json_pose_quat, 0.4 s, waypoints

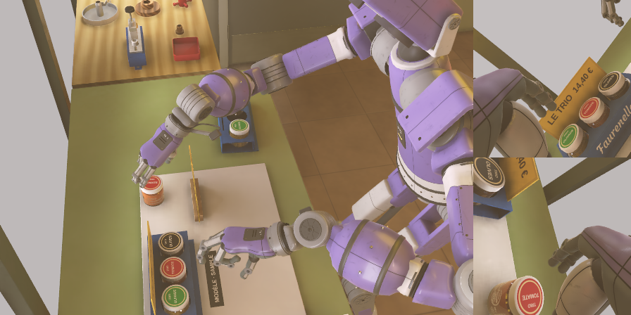R 657 -49 125, 25 -27 -93, 74 67 1, 82, tips 15 -2 124, 24 95 126, 6 95 125, -10 40 66. L 520 277 169, 42 7 -91, -86 35 -37, 76, tips 15 -1 125, 24 -92 125, 6 -93 126, -10 -40 66. Base. Camera 584 834 1069, -11 -69 -72, -99 15 1
{"right": {"position": [0.657, -0.049, 0.125], "rotation": [0.174, 0.398, 0.898, -0.074], "gripper": 0.082, "thumb": [0.015, -0.002, 0.124], "index": [0.024, 0.095, 0.126], "middle": [0.006, 0.095, 0.125], "ring": [-0.010, 0.040, 0.066]}, "left": {"position": [0.520, 0.277, 0.169], "rotation": [0.196, -0.561, 0.799, -0.092], "gripper": 0.076, "thumb": [0.015, -0.001, 0.125], "index": [0.024, -0.092, 0.125], "middle": [0.006, -0.093, 0.126], "ring": [-0.010, -0.040, 0.066]}, "base": [0.000, 0.000, 0.000]}

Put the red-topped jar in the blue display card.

{"right": {"position": [0.664, -0.050, 0.099], "gripper": 0.073, "thumb": [0.015, 0.005, 0.125], "index": [0.024, 0.091, 0.126], "middle": [0.006, 0.090, 0.125]}, "left": {"ring": [-0.010, -0.040, 0.065]}}
